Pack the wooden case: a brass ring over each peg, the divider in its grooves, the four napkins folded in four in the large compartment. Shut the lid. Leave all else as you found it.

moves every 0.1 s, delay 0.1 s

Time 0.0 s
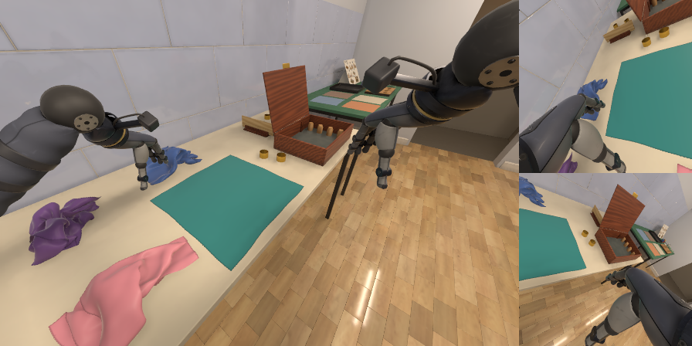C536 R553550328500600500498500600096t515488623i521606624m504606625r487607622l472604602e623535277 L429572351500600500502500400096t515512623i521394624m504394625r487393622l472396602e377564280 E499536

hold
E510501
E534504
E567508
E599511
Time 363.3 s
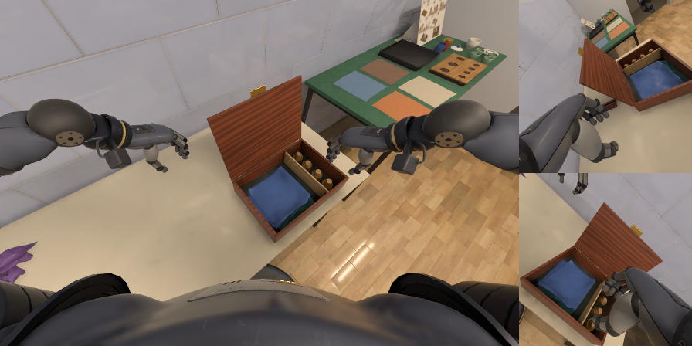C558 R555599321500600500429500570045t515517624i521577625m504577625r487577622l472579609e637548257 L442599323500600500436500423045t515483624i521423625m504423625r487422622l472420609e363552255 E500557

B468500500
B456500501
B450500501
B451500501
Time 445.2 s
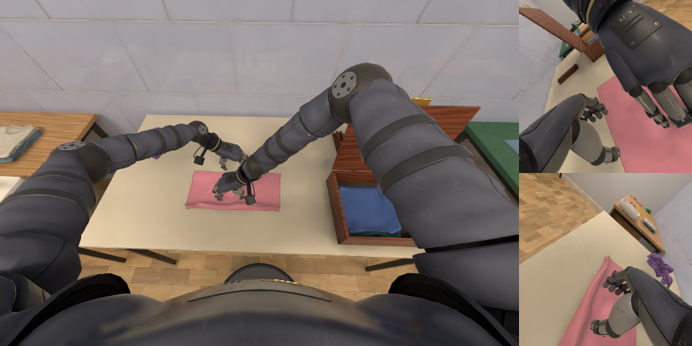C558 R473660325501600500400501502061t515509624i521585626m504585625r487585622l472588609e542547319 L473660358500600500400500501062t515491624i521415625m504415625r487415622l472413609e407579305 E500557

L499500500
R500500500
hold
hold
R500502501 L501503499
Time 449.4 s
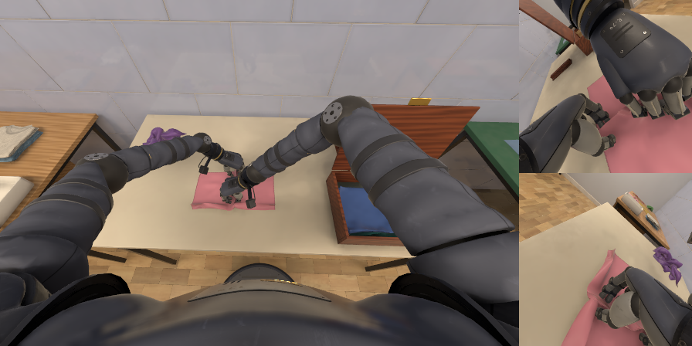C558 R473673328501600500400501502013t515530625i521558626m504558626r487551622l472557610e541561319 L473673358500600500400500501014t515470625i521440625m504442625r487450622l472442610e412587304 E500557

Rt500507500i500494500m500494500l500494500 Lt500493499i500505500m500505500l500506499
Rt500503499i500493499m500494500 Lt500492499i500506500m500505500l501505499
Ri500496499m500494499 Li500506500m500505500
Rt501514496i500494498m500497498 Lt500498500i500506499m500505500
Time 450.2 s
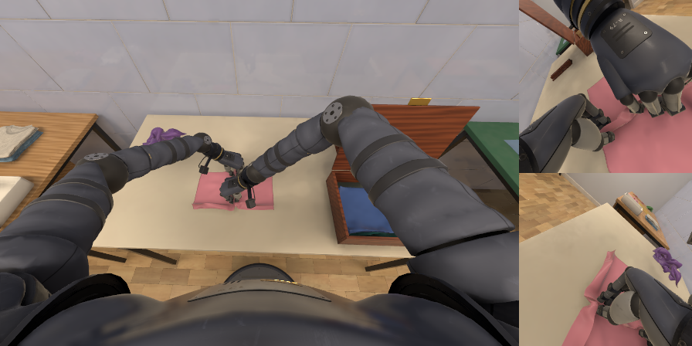C558 R472673328500600500400500502000t515534626i523549625m504551625r488549623l472549610e542561319 L473673358500600500400500501001t515465625i522449626m504449626r488453622l473451609e412587304 E500557

hold
Rt504535485 L498504500
hold
hold
R501502500 L499501499
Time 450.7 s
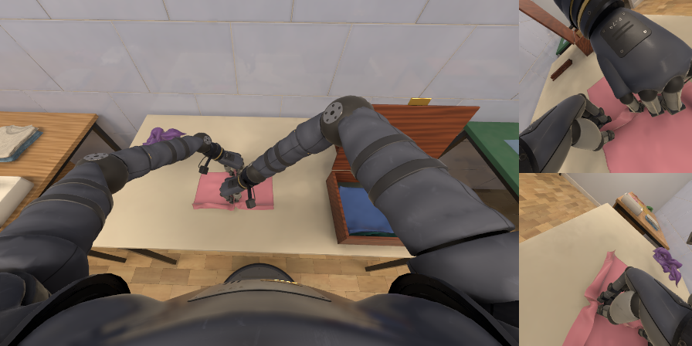C558 R472673328500600500400500502000t514534626i521549625m504551625r487549623l472549610e542561319 L473673358500600501400500501000t515463625i524449626m503449625r488452622l473451609e412587304 E500557

R501497500 L498496499
R501490500500499500500 L499489500
R501483499t505535485m500492496e505484502 L500483500
R501479498e506481502 L500479498
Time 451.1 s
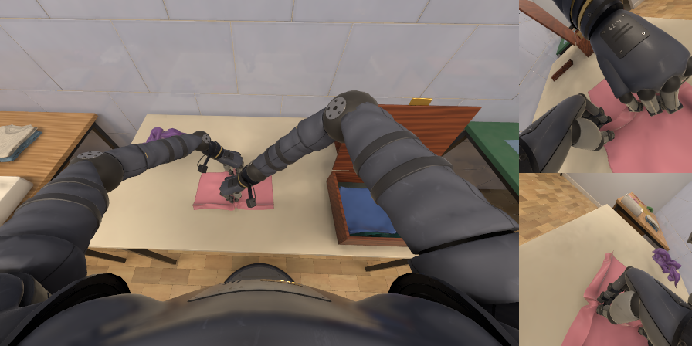C558 R473670327500600500400500501000t514534626i521549625m504550625r487549623l472549610e543559318 L473670357500600500400500501000t515463625i524449626m503449626r488452622l473451609e411585303 E500557

R501478498m501492496e506482502 L500478497500499500500
R501478497500499500500t505536485i498485493 L500478497
R502477497500498500500 L500478497500499500500
R503476495500498500500 L501477496500498500500
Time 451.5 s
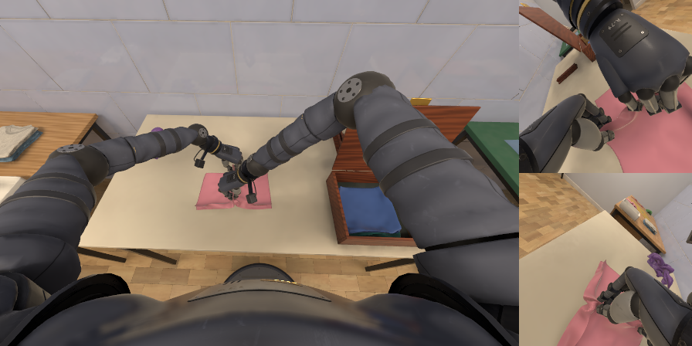C558 R473659326500600500400500499000t514536626i521552626m504551626r488549623l472549610e545548320 L473659356500600500400500500000t515463625i524449626m503449626r488452622l473451609e404578304 E500557

R504476493500498500500 L502476494499497500500e489482500
R504475492500498499500i498481492 L502475494
R505475493499497499500e506477498 L501475494500498500500
R505476492499497500500e510480498 L501475493500497500500
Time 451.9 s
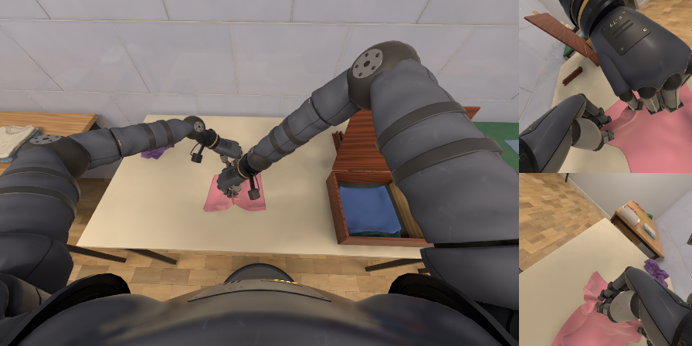C558 R475649324501600501400501497000t514536626i522551626m504551626r488549623l472549610e546540319 L474650354500600500400500497000t515463625i524449626m503449626r488452622l473451609e400572304 E500557

R505476492500497500500t504535484m501490495 L502476493500497500500
R506476491500497500500 L503476491500497500500
R507477489499497500500m500490495 L504476489500496500500
R509478487499496500500 L505477487500496500500
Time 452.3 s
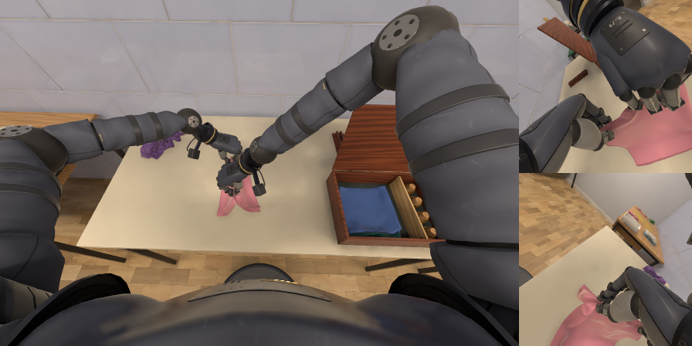C558 R478639320501600500400501492000t515536626i522551626m506551626r487550623l472549610e550530318 L475639350499600500400499492000t515463625i524449626m503449626r488452622l473451609e396566302 E500557

R510478485500495500500 L505479486500496500500
R511479485500495500500 L505479485500496500500e493483497
R512479485499496500500 L507478484499496500500e493481497
R512479485499496500500 L506479484499495500500e494482497
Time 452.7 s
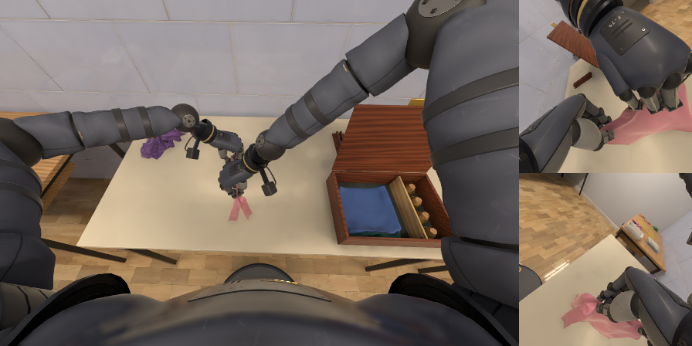C558 R483628313500600500401500484000t515536626i522551626m504551626r487550623l472549610e556519315 L478628343500600500401500485000t515463625i524449626m503449626r488452622l473451609e391556300 E500557

R511480484500495499500 L506479484500495500500
R510480485500495499500 L506479484500495500500
R509481486500496500500 L505481485500496500500
R508485489500497500500 L504485489500497500500
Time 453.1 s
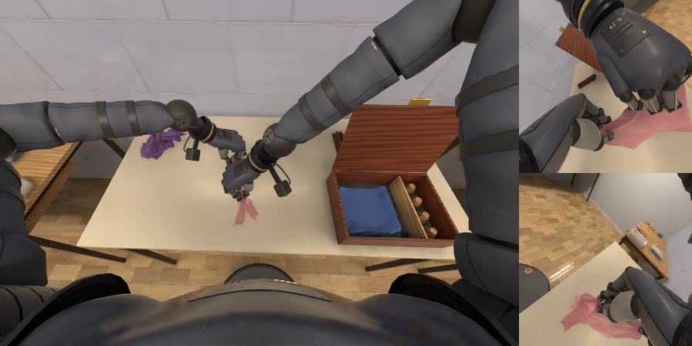C558 R487620307501600500402501478000t515536626i522551626m504551626r487550623l472549610e559512312 L480620337500600500403500478000t515463625i524449626m503449626r488452622l473451609e389551299 E500557

R506491493499498500500 L504490493500498500500
R503496497499499500500 L502495497
hold
hold
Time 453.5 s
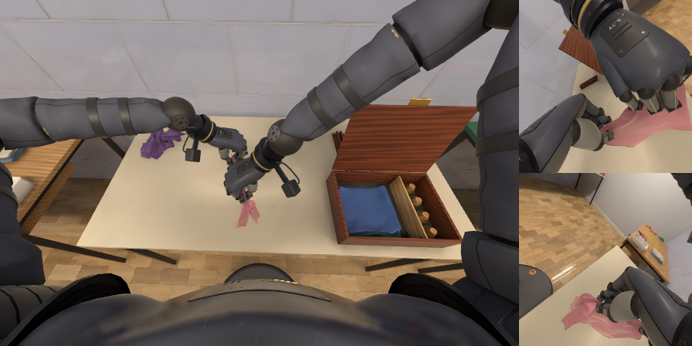C558 R489617305501600500403500476000t515536626i522551626m504551626r487550623l472549610e562508309 L481616334500600500403500475000t515463625i524449626m503449626r488452622l473451609e388548298 E500557

hold
R500500499
hold
hold
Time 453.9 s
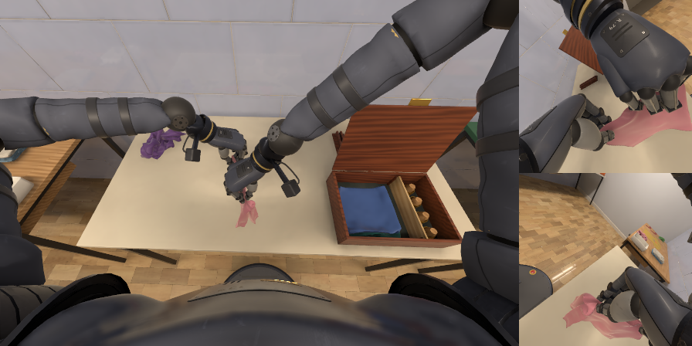C558 R489617305501600500403501476000t515536626i522551626m504551626r487550623l472549610e562508309 L481616334500600500403500476000t515463625i524449626m503449626r488452622l473451609e388548298 E500557

hold
hold
hold
hold
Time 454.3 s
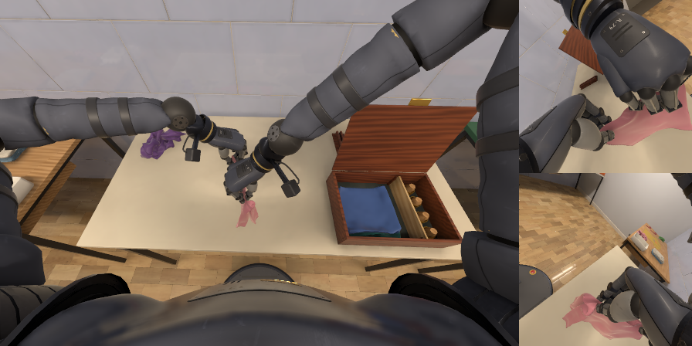C558 R489617305501600500403501476000t515536626i522551626m504551626r487550623l472549610e562508309 L481617334500600500403500476000t515463625i524449626m503449626r488452622l473451609e388548298 E500557

L500500500
hold
hold
hold
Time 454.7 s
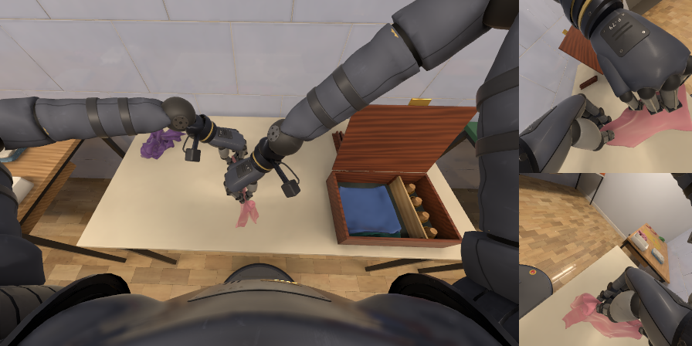C558 R489617305501600500403501476000t515536626i522551626m504551626r487550623l472549610e562508309 L481617334500600500403500476000t515463625i524449626m503449626r488452622l473451609e388548298 E500557

hold
hold
hold
hold
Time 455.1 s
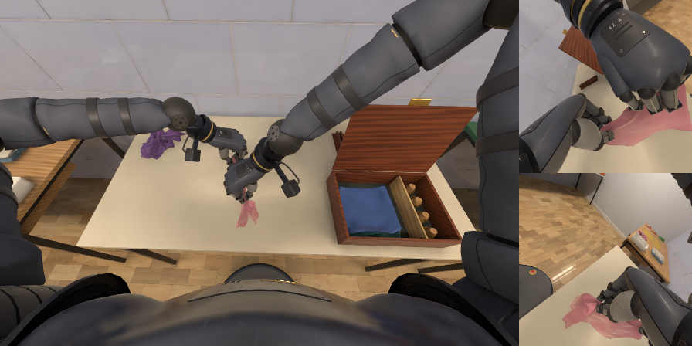C558 R489617305501600500403501476000t515536626i522551626m504551626r487550623l472549610e562508309 L481617334500600500403500476000t515463625i524449626m503449626r488452622l473451609e388548298 E500557

hold
hold
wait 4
B500500494
B500500483
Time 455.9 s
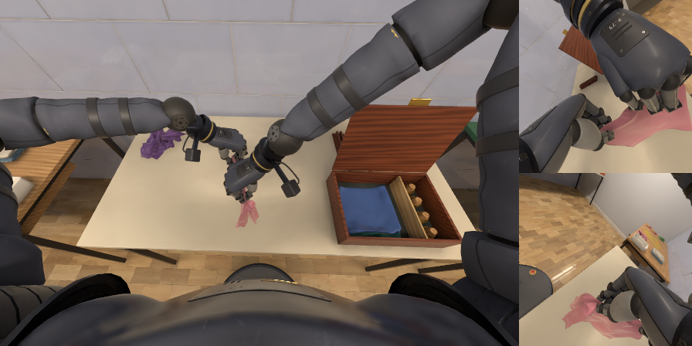C558 R489617305501600500403501476000t515536626i522551626m504551626r487550623l472549610e562508309 L481617334500600500403500476000t515463625i524449626m503449626r488452622l473451609e388548298 E500557

B500500470
L502500500 B500500458
R503500500 L503500500 B500500448
B500500440
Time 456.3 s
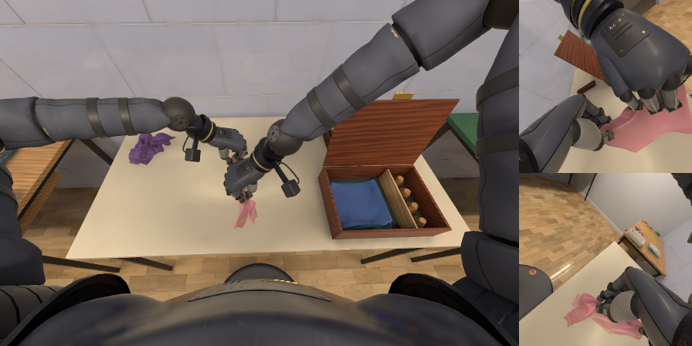C558 R489617305501600500403501476000t515536626i522551626m504551626r487550623l472549610e562508309 L481617334500600500403500475000t515463625i524449626m503449626r488452622l473451609e388548298 E500557

B500500434
B500500428
B500500425
L501499500 B500500424
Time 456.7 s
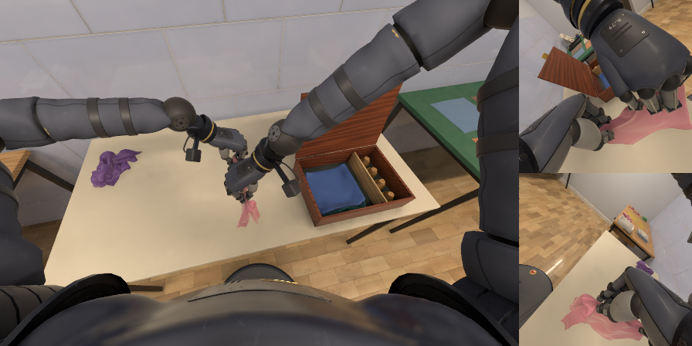C558 R489617305501600500403501476000t515536626i522551626m504551626r487550623l472549610e565508307 L481617334500600500403500476000t515463625i524449626m503449626r488452622l473451609e391548301 E500557

B500500425
B500500427
B500500432
B500500439
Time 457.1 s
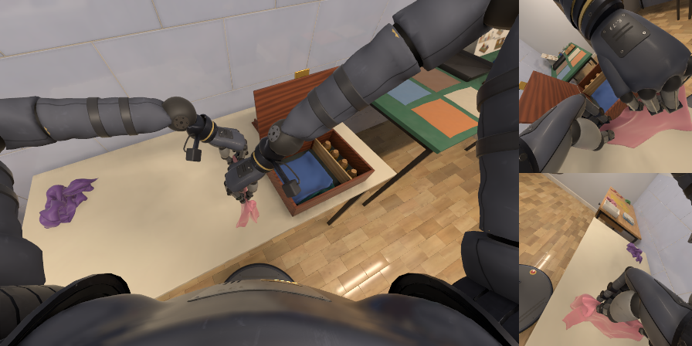C558 R489617305501600500403500476000t514536626i522551626m504551626r487550623l472549610e562508309 L481617334500600500403500476000t516463625i524449626m503449626r488452622l473451609e388548298 E500557

B500500448
L499500500 B500500458
B500500468
L498500500 B500500480
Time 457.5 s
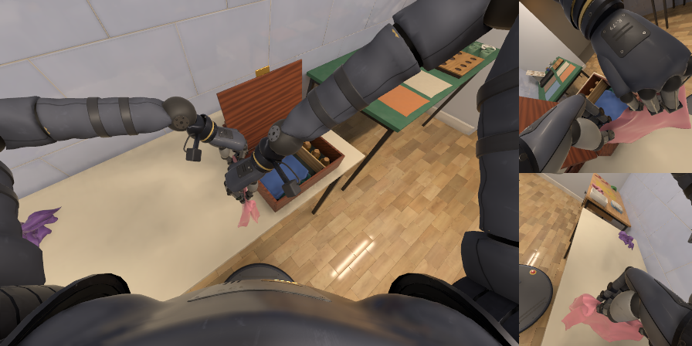C558 R489617305500600500403500476000t514536626i522551626m504551626r487550623l472549610e563508308 L481617334499600500403499476000t516463625i524449626m503449626r488452622l473451609e389548299 E500557

B501500492
R498500499 L498500499 B509500499
B524500501
B538500501
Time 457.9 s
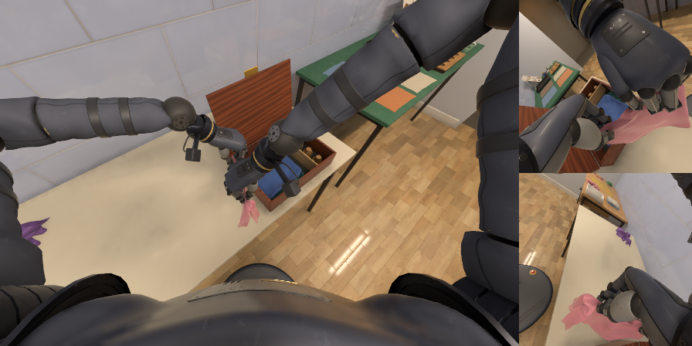C557 R489617305501600500403501476000t514536626i522551626m504551626r487550623l472549610e562508310 L481616335499600500403500476000t516463625i524449626m503449626r488452622l473451609e388549299 E500557

R501502507 B547500501
B550500501
R501500502500500500500 B545500500
L500498497500500500500 B534500500
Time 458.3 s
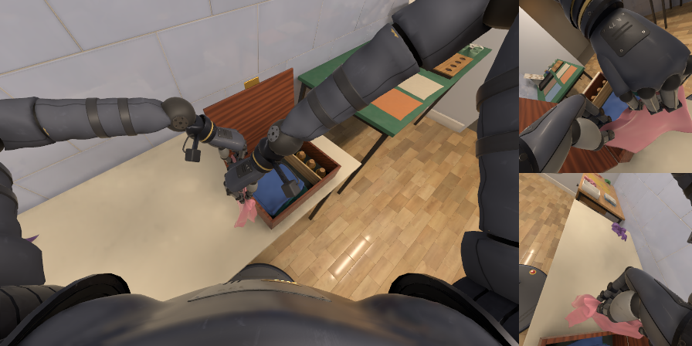C558 R489617304501600499403500476000t514536626i522551626m504551626r487550623l472549610e562508310 L481617334500600500403500475000t516463625i524449626m503449626r488452622l473451609e388548298 E500557

B518500500
hold
hold
hold
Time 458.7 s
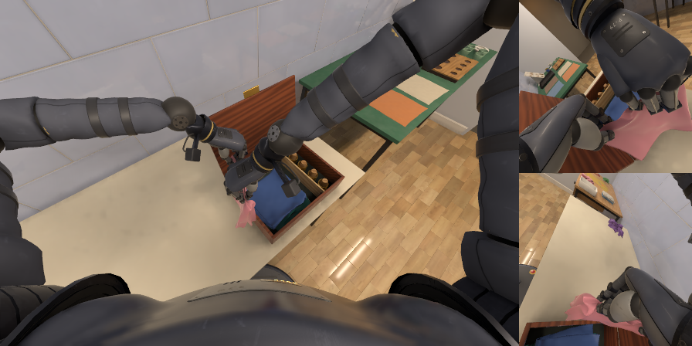C558 R489617304501600500403501475000t514536626i522551626m504551626r487550623l472549610e562508308 L481617334500600500403500475000t516463625i524449626m503449626r488452622l473451609e388548297 E500557

hold
hold
hold
hold
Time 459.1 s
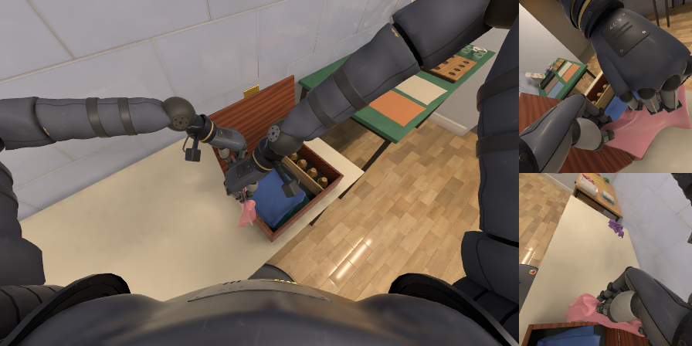C558 R489617304501600500403501476000t514536626i522551626m504551626r487550623l472549610e562508308 L481617334500600500403500475000t516463625i524449626m503449626r488452622l473451609e388548297 E500557

hold
hold
hold
hold
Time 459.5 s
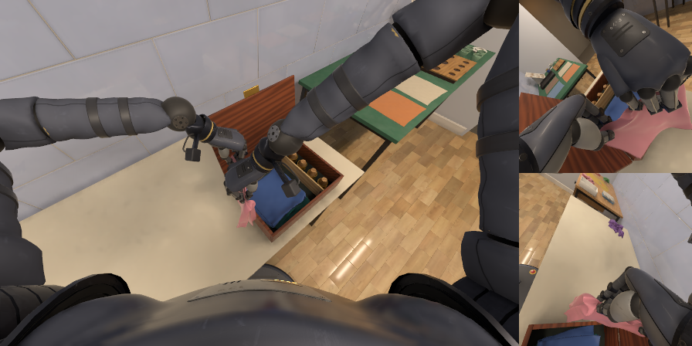C558 R489617305501600500403501476000t514536626i522551626m504551626r487550623l472549610e562508310 L481616334500600500403500475000t516463625i524449626m503449626r488452622l473451609e388549298 E500557

hold
hold
hold
hold
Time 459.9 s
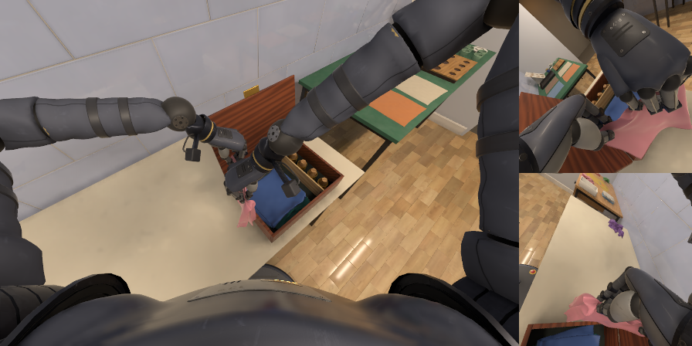C558 R489617305501600500403501476000t514536626i522551626m504551626r487550623l472549610e562508309 L481617334500600500403500475000t516463625i524449626m503449626r488452622l473451609e388548298 E500557

hold
hold
hold
hold
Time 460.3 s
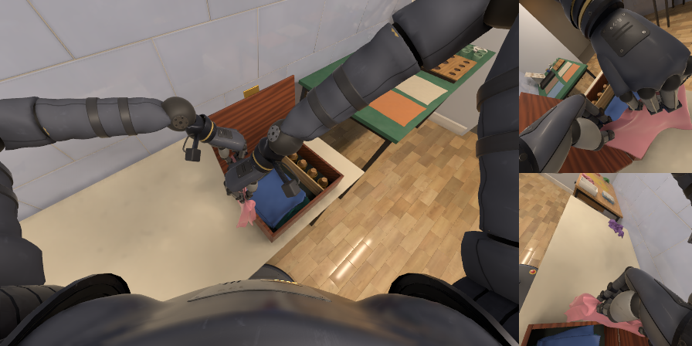C558 R489617305501600500403501476000t514536626i522551626m504551626r487550623l472549610e562508309 L481617334500600500403500475000t516463625i524449626m503449626r488452622l473451609e388548298 E500557

hold
R502500499500498500500 L500500499500498500500
R504501499500496500500 L500501498500496500500
R507503499500494500500 L501502496500494500500
R509503498500492500500 L501503495500492500500
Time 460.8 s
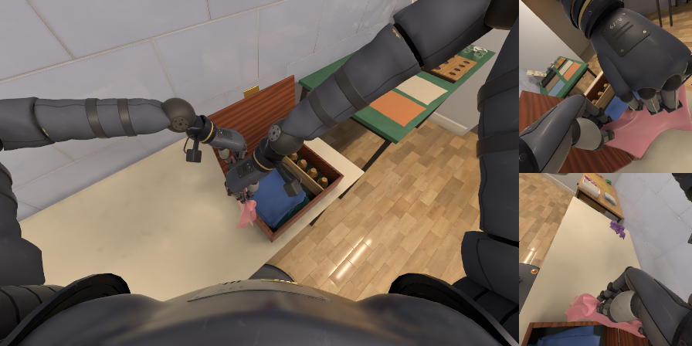C558 R490617305501600500404501473000t514536626i522551626m504551626r487550623l472549610e563508309 L481617334500600500404500472000t516463625i524449626m503449626r488452622l473451609e388548297 E500557

R510503498500490500500 L500504494500490500500
R510504499500490500500 L500504494500490500500
R510504499500490500500 L500504494500490500500
R510504498500489500500 L501504494500490500500
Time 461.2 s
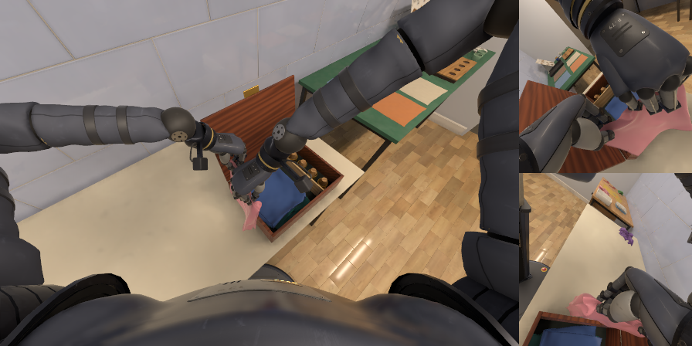C558 R494619304500600500409501458000t514536626i522551626m504551626r487550623l472549610e566511311 L481619331500600500409500458000t516463625i524449626m503449626r488452622l473451609e386549296 E500557

R511504498499490500500e511511504 L502504494500490500500
R512505500499491500500e515514504 L502505496500490500500
R513508503500491500500e516516504 L505508499500491501500
R515511505500492501500 L509511502499493502500
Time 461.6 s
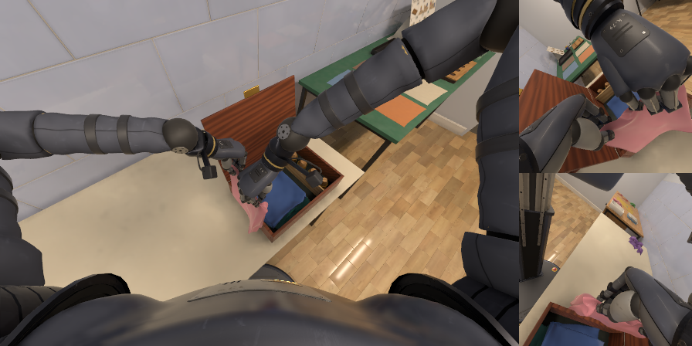C558 R499621304500600500417500444000t514536626i522551626m504551626r487550623l472549610e572517312 L482621329500600499417500444000t516463625i524449626m503449626r488452622l473451609e387552297 E500557

R518514509499495501500 L513514507499494502500
R519516512498496501500 L516517510499495502500
R520516514498497502500 L518518513498497502500
R520516515498498503500e527529500 L519517515498498502500e526505517
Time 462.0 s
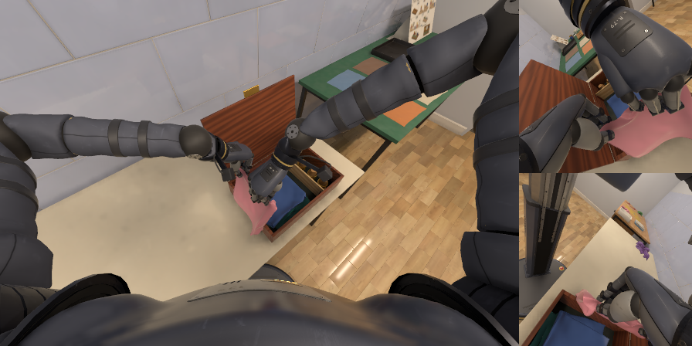C558 R507627308498600498422497438000t514536626i522551626m504551626r487550623l472549610e580526313 L488627332497600497422496437000t516463625i524449626m503449626r488452622l473451609e396557304 E500557

R520516515498499503500e530534498 L519516515498499503500
R521516516498500502500e530535495 L519515516498500503500
R520516516498500502500e525535494 L519516515498500503500
R519517515498500503500e522533493 L518516515499500503500
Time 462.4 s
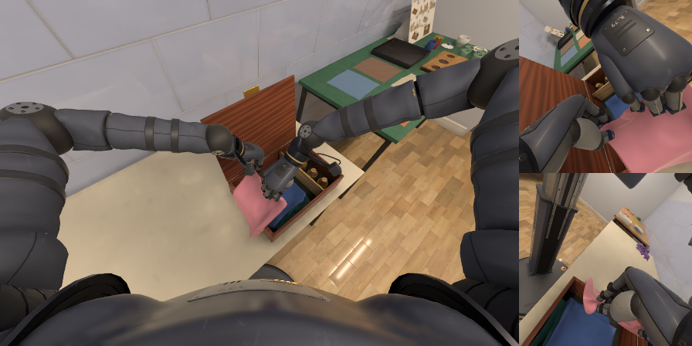C558 R515634315494600494423492437000t514536626i522551626m504551626r487550623l472549610e592541312 L496635339493600493423490437000t516463625i524449626m503449626r488452622l473451609e407559311 E500557

R517518514498500503500e515528494 L516517514499500503500e515503507
R516518513498500502500e508523496 L515518512498500502500e524510508
R514519511498500502500e505522497 L514519512498500503500
R514519512498500503500e502519498 L514518513498500503500
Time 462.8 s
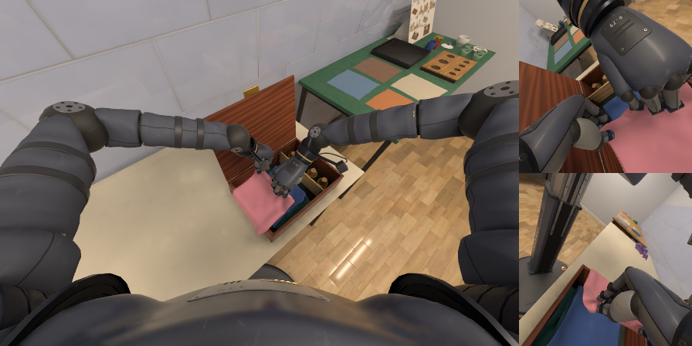C558 R522641320490599491423487437000t514536626i522551626m504551626r487550623l472549610e597550310 L502642344489599491424486437000t516463625i524449626m503449626r488452622l473451609e416562314 E500557

R514519512498500503500 L513519511498500503500
R515518511498500503500 L514517511498500503500
R514517511498500503500 L514516511498500502500
R514514512498500502500 L514514512499500502500
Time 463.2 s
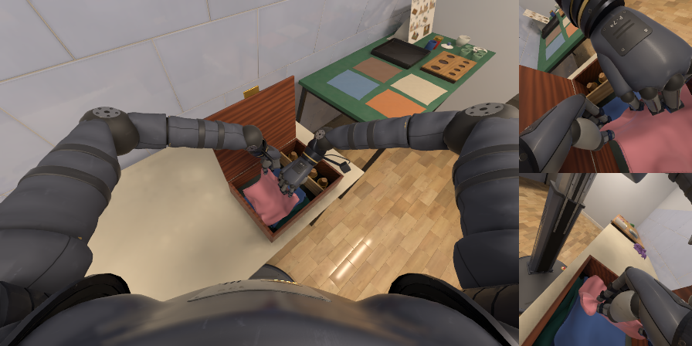C558 R529651326485598487424481438000t514536626i522551626m504551626r487550623l472549610e597561309 L509651350484598486424479438000t516463625i524449626m503449626r488452622l473451609e430568316 E500557

R514513511498500501500 L513512512499500502500
R514512511499500502500 L513511512499500502500
R513511511499500502500 L513510512499500501500
R513509510499500501500 L513509510499500501500
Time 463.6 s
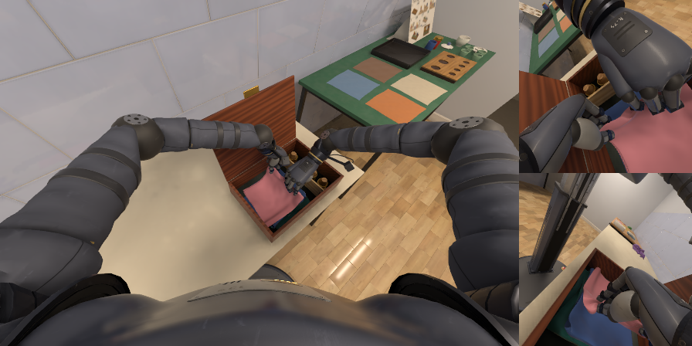C558 R534656330482597485425477438000t514536626i522550626m504551626r487550623l472549610e596566309 L515656354481597484425476439000t516463625i524448626m503449626r488452622l473451609e438571317 E500557

R510507508499500501500 L510507508
R507505505 L506505505500500501500
R503502503 L502502503
hold
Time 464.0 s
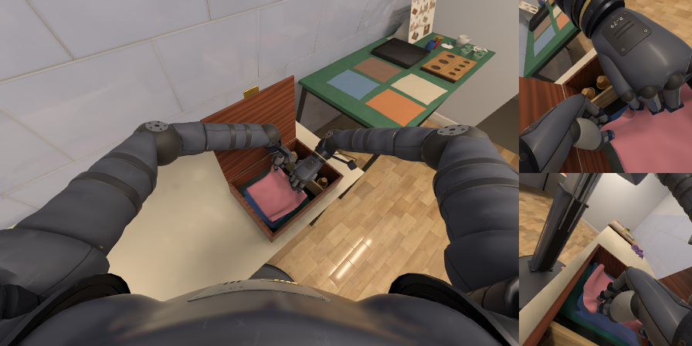C558 R539659334481597483425475438000t514536626i522550626m504551626r487550623l472549610e594570308 L519660358480596483425473439000t516463625i524449626m503449626r488452622l473451609e446575316 E500557

hold
hold
hold
Rt504535485 Li495517493
Rt503528489i497487494m501493496r500499499l500502500 Lt502475490i496512495m502506497r500499500l499498501
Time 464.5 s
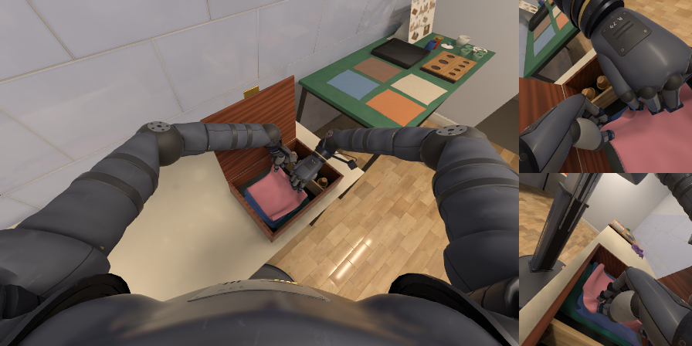C558 R539659334481597484425475438000t514536626i522550626m504551626r487550623l472549610e594570309 L519659358480596483425474439000t516463625i524449626m503449626r488452622l473451609e446575316 E500557

Rt501514495i498500499m501499498r500503499l500506500 Lt500488496i497504498m501500499r500495500l499494501
Rt501503498i500506500m500504499r500505499l500507500 Lt500497499i499496500m501496500r500493500l499493500
Rt502501499i501503499r500505499l500506500 Lt500498499i499494500m500496500r500494499l501494500
Rm500502499r500504499l500504500 Lt500497499i499492500
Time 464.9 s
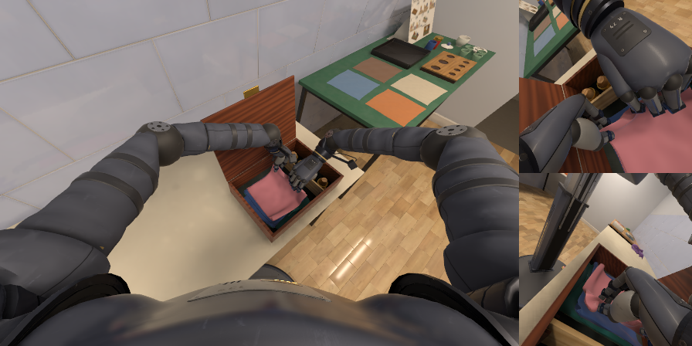C558 R539659334481597484425475438002t514538625i521555626m504554626r487553622l472554610e594570309 L519659358480596483425474439001t515464625i522449626m504447625r488447622l472446609e446575316 E500557

Rr500502500 Li499493498l500498500
Li499497499
Rt501499499i500502500m500502500r500502500l500503500 Lt500502500i500499500m500498500r500498500l500497500
Rt501498499
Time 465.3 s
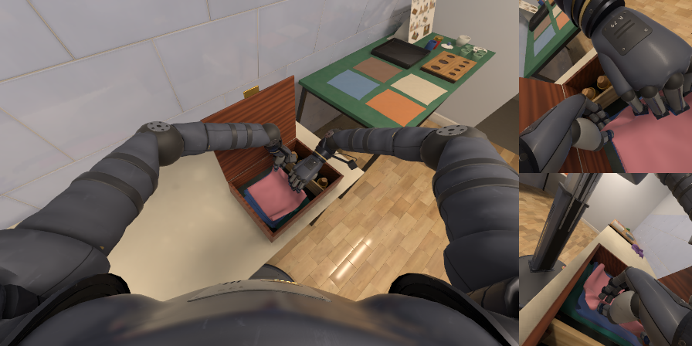C558 R539659334481597484425475438004t515537625i521556625m504557625r487557622l472558610e594570309 L519659358480596483425474439004t515462624i521441625m504444626r488444621l472442609e446575316 E500557

Rt500496499i500504500m500504500r500504500l501505500 Lt500505500i500498500m500496499r500495500l500495500
Rt499496500 Li500498500m500497500
hold
Rt500499501 L500500500
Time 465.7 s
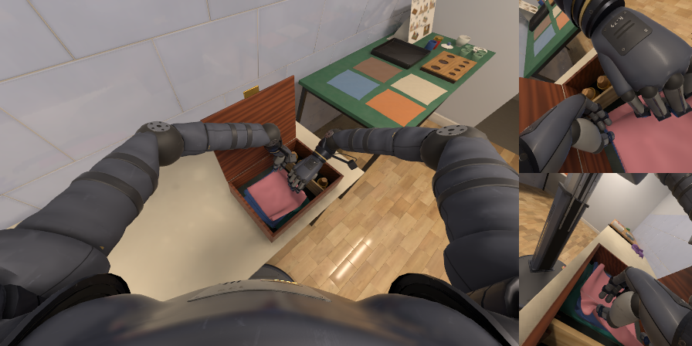C558 R539659334481597484425475438012t515534624i521560625m504560625r487561622l473563610e594570309 L519659358480596483425474439011t515466624i521440625m504440625r488439621l472437609e446575316 E500557

Rt500497500i500503500m500503500r500503500l500503500 Lt500503500i500497500m500497500r500497500l500497500
Rt500497500
Rt500498500
Lm500499500
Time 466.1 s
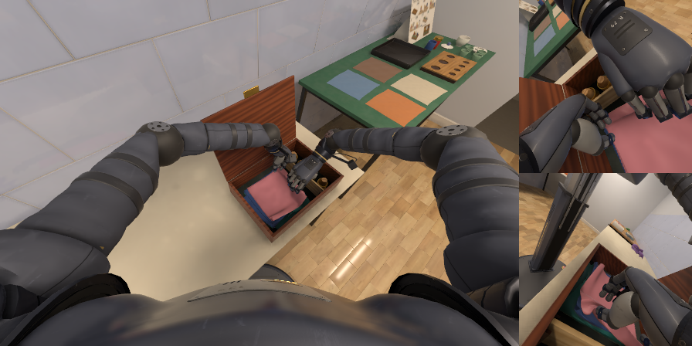C558 R539659334481597484425475438018t515530624i521563625m504563625r487564622l473566610e594570309 L519659358480596483425474439017t515469624i521437625m504437625r488436621l472434609e446575316 E500557

Rt500497500i500503500m500503500r500503500l500503500 Lt500503500i500497500m500497500r500497500l500497500
Lm500497500
hold
hold
